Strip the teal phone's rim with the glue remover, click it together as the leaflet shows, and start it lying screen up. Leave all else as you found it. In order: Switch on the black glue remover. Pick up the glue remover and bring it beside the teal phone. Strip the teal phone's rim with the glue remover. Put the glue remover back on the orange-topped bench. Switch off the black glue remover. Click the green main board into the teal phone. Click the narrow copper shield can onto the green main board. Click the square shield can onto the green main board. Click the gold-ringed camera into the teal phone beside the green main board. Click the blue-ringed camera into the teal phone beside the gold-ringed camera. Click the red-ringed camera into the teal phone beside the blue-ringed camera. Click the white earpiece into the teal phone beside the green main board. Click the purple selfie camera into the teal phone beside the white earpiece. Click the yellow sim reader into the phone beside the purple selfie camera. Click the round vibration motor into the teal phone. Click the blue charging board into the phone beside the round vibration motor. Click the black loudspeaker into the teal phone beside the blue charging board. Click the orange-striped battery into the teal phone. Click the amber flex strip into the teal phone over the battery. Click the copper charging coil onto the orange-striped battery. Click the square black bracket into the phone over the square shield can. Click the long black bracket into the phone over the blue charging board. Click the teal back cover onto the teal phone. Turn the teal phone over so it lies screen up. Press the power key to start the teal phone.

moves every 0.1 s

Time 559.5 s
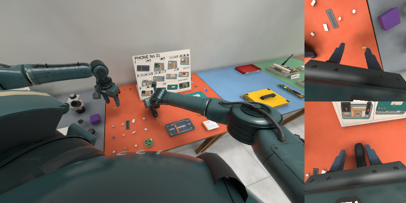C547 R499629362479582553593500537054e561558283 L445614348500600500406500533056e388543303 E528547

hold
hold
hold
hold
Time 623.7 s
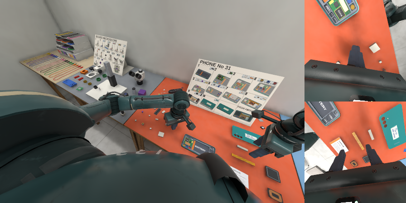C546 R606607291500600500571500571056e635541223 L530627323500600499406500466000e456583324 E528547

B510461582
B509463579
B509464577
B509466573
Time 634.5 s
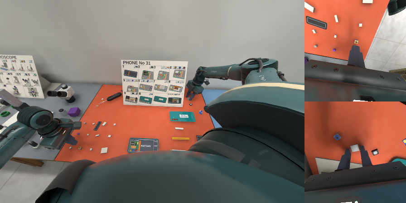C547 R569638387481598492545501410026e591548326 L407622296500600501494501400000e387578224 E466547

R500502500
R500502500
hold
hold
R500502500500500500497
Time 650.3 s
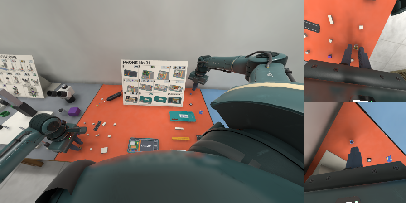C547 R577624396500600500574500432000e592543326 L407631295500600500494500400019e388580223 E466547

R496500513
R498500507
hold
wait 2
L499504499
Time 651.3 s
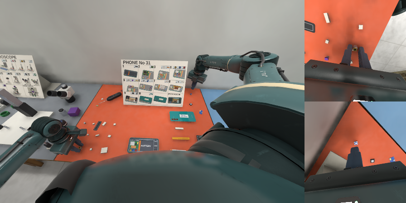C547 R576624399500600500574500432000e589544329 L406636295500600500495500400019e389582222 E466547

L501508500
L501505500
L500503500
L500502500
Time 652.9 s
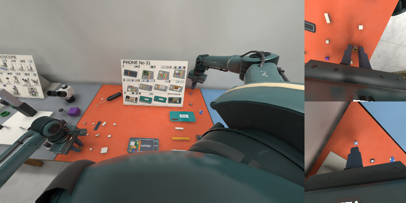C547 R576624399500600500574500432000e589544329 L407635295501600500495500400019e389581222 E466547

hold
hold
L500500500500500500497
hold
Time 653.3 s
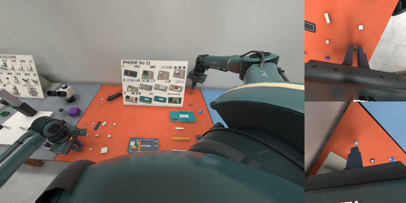C547 R576624399500600500574500432000e589544329 L407635295501600500495500400013e389581222 E466547

L500500500500500500497
hold
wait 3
L503492500
L508483500
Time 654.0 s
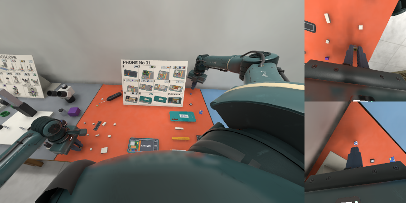C547 R576624399500600500574500432000e589544329 L407634295501600500495500400011e389581222 E466547

L522480500
L536484499
L547490499
L552495499e514508518
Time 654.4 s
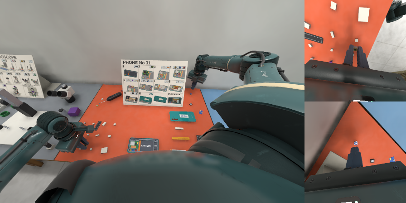C547 R576624399500600500574500432000e589544329 L420627294500600500495500400011e391583226 E466547

L555498499
L555499499500501500500
L556499498
L555500498e520502525
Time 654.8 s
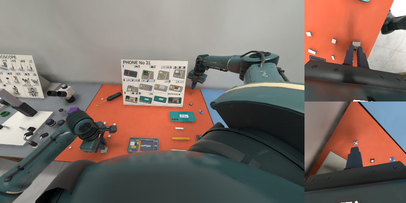C547 R576624399500600500574500432000e589544329 L443627294500600500494500400011e400587235 E466547

L554501498500500499500e520499526
L552503499
L546507499
L536511499500501500500
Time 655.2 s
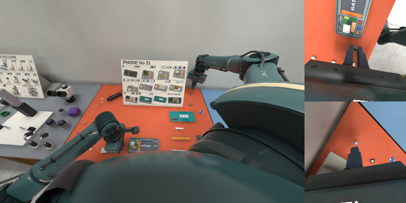C547 R576624399500600500574500432000e589544329 L464628294500600500495500400011e410589244 E466547

L523514499
L513514500
L505509500
hold
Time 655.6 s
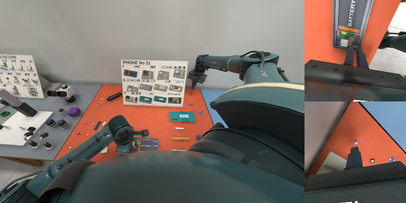C547 R576624399500600500574500432000e589544329 L471633293500600500494500400010e415591246 E466547

L499501500500500500497
hold
hold
L500500500500500500497
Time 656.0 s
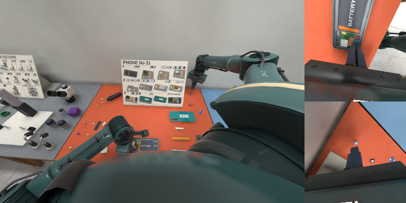C547 R576624399500600500574500432000e589544329 L471634293500600500494500400004e415591246 E466547

L500500500500500500513
hold
hold
hold
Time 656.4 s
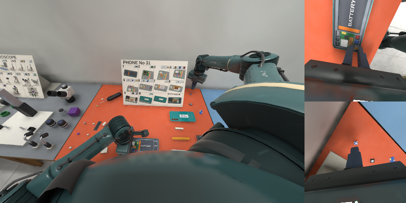C547 R576624399500600500574500432000e589544329 L471634293500600500494500400017e415591246 E466547

hold
hold
L500500500500495500508
L499500499500490500500
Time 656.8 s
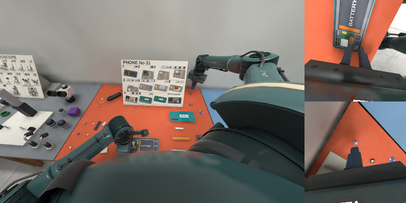C547 R576624399500600500574500432000e589544329 L471634293500600500498500400024e415592245 E466547

L499500499500486500500
L499500499500483500500
L500500499500482500500
L500500499500482500500
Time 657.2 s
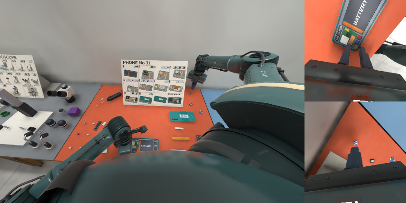C547 R576624399500600500574500432000e589544329 L471634293500600500522500402025e417594243 E466547

L499499499500482500500
L499500499499482500500
L499500500500484500500e503503498
L500500499500488500500
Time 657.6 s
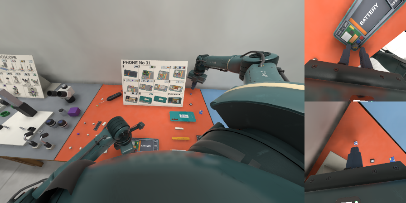C547 R576624399500600500574500432000e589544329 L470634293500600500545500411025e419597241 E466547

L500501499500493500500
L500504500
L500505501
L500505500
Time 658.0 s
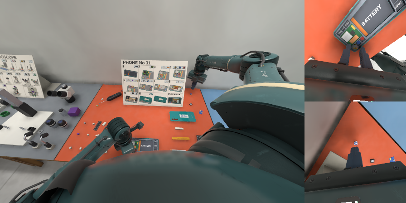C547 R576624399500600500574500432000e589544329 L470635293500600500549499413025e419597241 E466547

L500504500
L500503500
L500502500
hold
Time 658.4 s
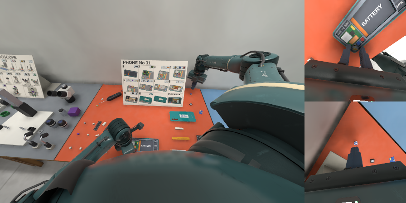C547 R576624399500600500574500432000e589544329 L470636292500600500548500413025e419598240 E466547

hold
hold
L500500500500500500497
hold
L500500500500500500497
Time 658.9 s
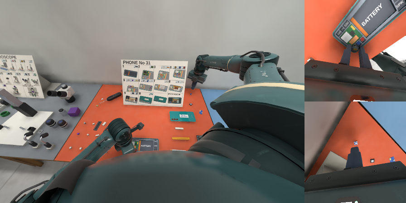C547 R576624399500600500574500432000e589544329 L470636292500600500548500413019e419598240 E466547

hold
L500500500500500500497
hold
L500500500500500500497
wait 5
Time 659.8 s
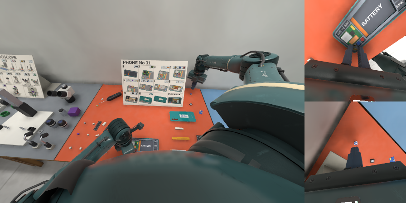C547 R576624399500600500574500432000e589544329 L470636292500600500548500413016e419598240 E466547

L500494500
L499489500
L493489503
L486492506500501501500
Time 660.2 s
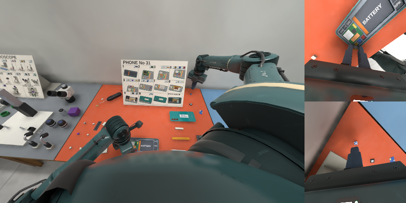C547 R576624399500600500574500432000e589544329 L468633293500600500548500412016e419597241 E466547

L480496507498503503500
L479500506497505506500
L479505506497507508500
L481509505497507508500
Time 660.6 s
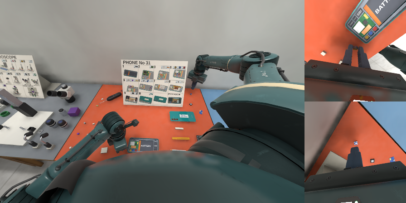C547 R576624399500600500574500432000e589544329 L460633296491600496541500409016e416594243 E466547

L487511504498505505500
L495510502
L499507500
hold
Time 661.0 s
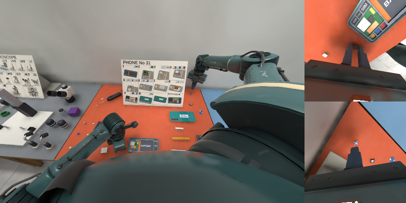C547 R576624399500600500574500432000e589544329 L458637297488599495538500408016e415593244 E466547

hold
hold
L500500500500500500507
hold
hold
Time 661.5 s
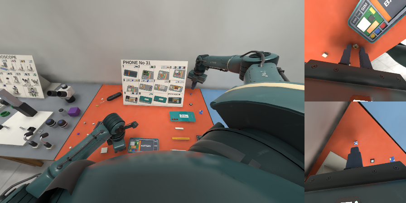C547 R576624399500600500574500432000e589544329 L458637296488599495538500408023e415593243 E466547

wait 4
L500499500
L500499500500502499500
L501498501500506499500e495496501
L501498501501512498500
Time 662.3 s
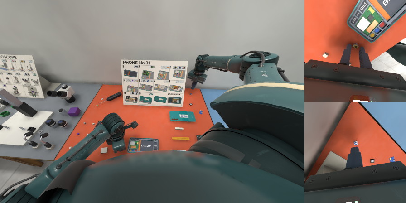C547 R576624399500600500574500432000e589544329 L458636297489599496535500406023e414592244 E466547

L501498501501516497500
L501498500501518497500
L501498500501518497500
L501498501500519497500
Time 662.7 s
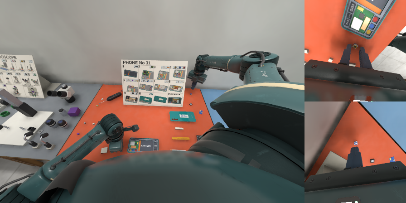C547 R576624399500600500574500432000e589544329 L458635297493600499511500401023e411591243 E466547

L501498501500519497500
L501499501500518497500
L501499500500518496500e492493501
L502499500499517497500
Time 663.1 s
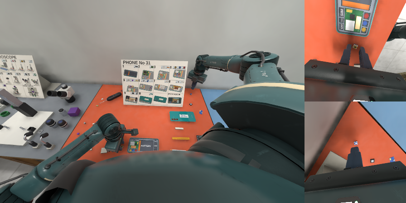C547 R576624399500600500574500432000e589544329 L459635297497600500484500401023e408588243 E466547

L502499500499514497500
L502500500500510498500
L500500500
hold
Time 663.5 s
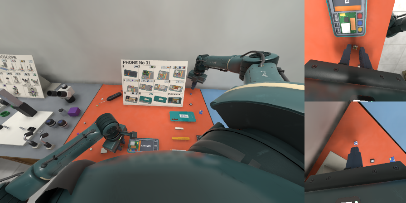C547 R576624399500600500574500432000e589544329 L459634297500600500469500405023e407587244 E466547

hold
L500502500500500500500
L500504500499501500500
L500505500499502500500
L500505500
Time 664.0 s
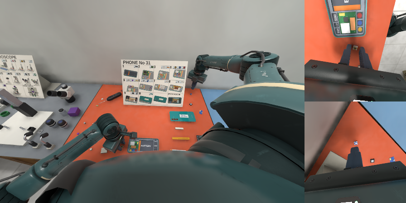C547 R576624399500600500574500432000e589544329 L459636297500600499468500405023e407587244 E466547

L500505500500501500500
L500504500
hold
hold
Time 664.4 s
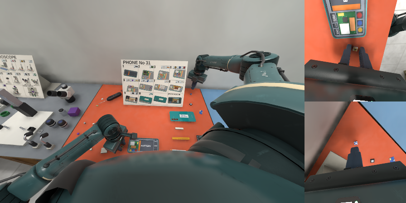C547 R576624399500600500574500432000e589544329 L459637297500600499467499406023e408588244 E466547

hold
L500500500500500500497
hold
L500500500500500500497
hold
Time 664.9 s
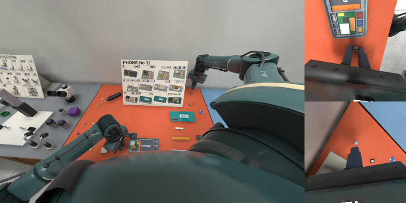C547 R576624399500600500574500432000e589544329 L459637297500600499467499406017e408588244 E466547

L500500500500500500497
hold
L500500500500500500497
hold
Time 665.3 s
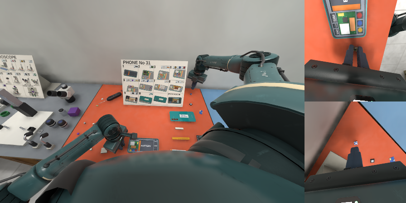C547 R576624399500600500574500432000e589544329 L459637297500600499467500406012e408588244 E466547

L500500500500500500497
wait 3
L499492501
L497483503
L490475511
